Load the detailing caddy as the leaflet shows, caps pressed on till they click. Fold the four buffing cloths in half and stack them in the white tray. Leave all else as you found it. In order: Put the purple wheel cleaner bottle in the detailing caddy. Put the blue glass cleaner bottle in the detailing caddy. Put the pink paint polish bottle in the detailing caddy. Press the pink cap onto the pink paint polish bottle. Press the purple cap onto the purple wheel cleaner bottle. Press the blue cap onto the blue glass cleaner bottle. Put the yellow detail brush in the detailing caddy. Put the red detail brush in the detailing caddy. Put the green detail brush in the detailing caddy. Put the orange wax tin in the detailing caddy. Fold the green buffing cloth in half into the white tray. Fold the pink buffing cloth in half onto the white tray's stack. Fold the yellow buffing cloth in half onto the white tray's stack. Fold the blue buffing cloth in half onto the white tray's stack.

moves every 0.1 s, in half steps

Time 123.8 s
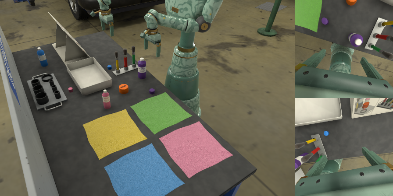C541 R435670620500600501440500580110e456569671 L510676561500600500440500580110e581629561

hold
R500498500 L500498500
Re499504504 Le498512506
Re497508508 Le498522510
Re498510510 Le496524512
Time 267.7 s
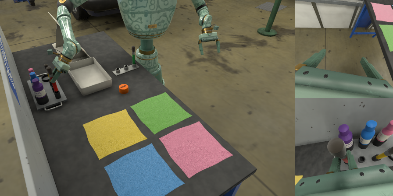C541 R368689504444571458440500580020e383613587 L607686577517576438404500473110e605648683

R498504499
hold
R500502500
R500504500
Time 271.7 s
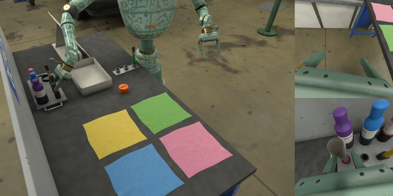C541 R368702504444571458440500580044e388621585 L607686577517576438404500473110e605648683

hold
hold
hold
hold
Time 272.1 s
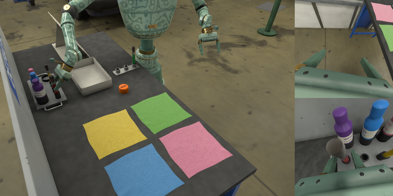C541 R368702504444571458440500580044e388621585 L607686577517576438404500473110e605648683

hold
hold
hold
hold
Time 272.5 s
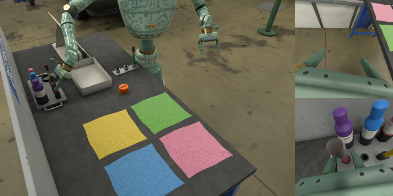C541 R368702504444571458440500580044e388621585 L607686577517576438404500473110e605648683

hold
hold
hold
R516488511
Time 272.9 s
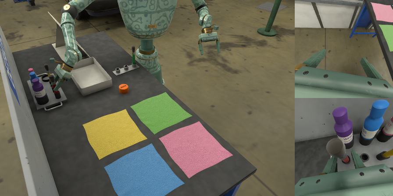C541 R368702504444571458440500580044e388621585 L607686577517576438404500473110e605648683

R534478524
R551470538
R561468545500498500500
R559474544500486500500
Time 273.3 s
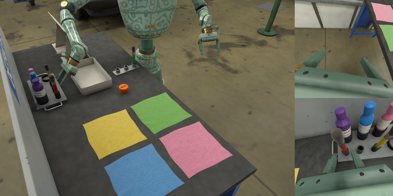C541 R378696511444571457439501579044e383617589 L607686577517576438404500473110e605648683

R552486541500474500500
R543492543500468500500
R539492545500468500500
R535492547500468500500
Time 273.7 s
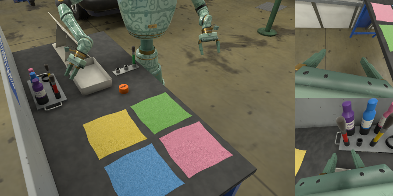C541 R388693520455571446424501565044e377610595 L607686577517576438404500473110e605648683

R530494548499466502500
R524494549499466502500
R520496551500468500500
R520496551500468500500
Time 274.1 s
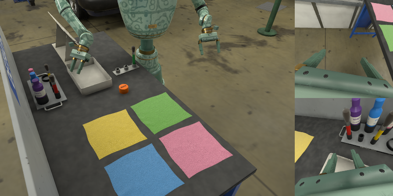C541 R394692531469570436410501544044e373601599 L607686577517576438404500473110e605648683

R520496551500468500500
R519496553502468501500
R520496551500468500500
R523498551500468500500
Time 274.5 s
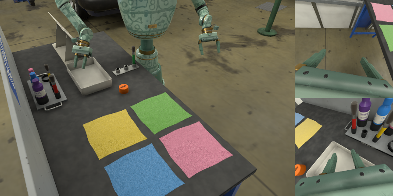C541 R398691543486571431402500521044e371593602 L607686577517576438404500473110e605648683

R523498551500468500500
R526498550500468500500
R531498546500468500500
R538500544500466500500
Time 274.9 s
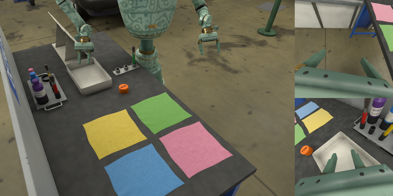C541 R403691553500571429400500500044e371588603 L607686577517576438404500473110e605648683

R540500540500468500500
R547500541500468500500
R551500538500468500500
R556502539500468500500
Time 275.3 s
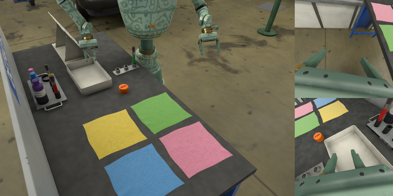C541 R413691562518571432403500475044e371587604 L607686577517576438404500473110e605648683

R562502541500468500500
R563502542500468500500
R562504544500468500500
R566506549500468500500
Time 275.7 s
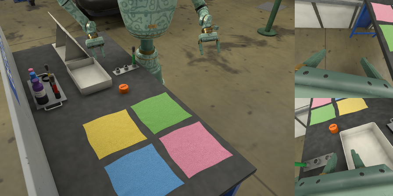C541 R426691571534571438412500453044e371591604 L607686577517576438404500473110e605648683

R566508549500468500500
R567508547500468500500
R567510547500468500500
R566510549500468500500
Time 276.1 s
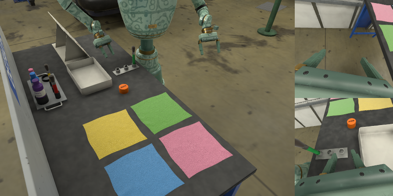C541 R442693583549571449428500431044e371598605 L607686577517576438404500473110e605648683

R566510549500468500500
R567512547500466500500
R565514546500466500500
R559514544502468501500
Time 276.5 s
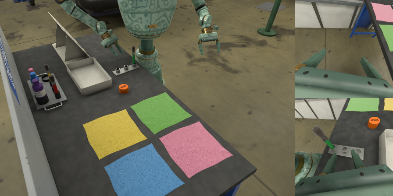C541 R457696593560571462447500415044e372607606 L607686577517576438404500473110e605648683

R558514539502470501500e516542492
R558516521501482498500e521548488
R557518503
R546516493
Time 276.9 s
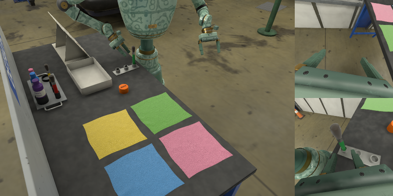C541 R470700598565570472460500408044e377617604 L607686577517576438404500473110e605647683

R533512491
R516506494
hold
hold
hold
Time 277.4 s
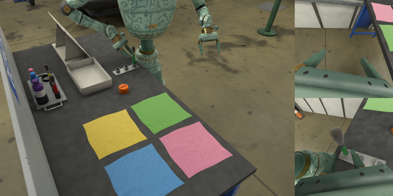C541 R474701597565570472460500408044e379622603 L607686577517576438404500473110e605648683

hold
R513504495
R526508487499498502500
R533508484
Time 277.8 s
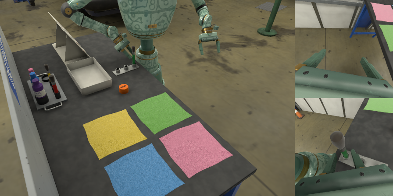C541 R478703595565571472461500408044e381624602 L607686577517576438404500473110e605648683

R529506486
R519504491
hold
hold
hold
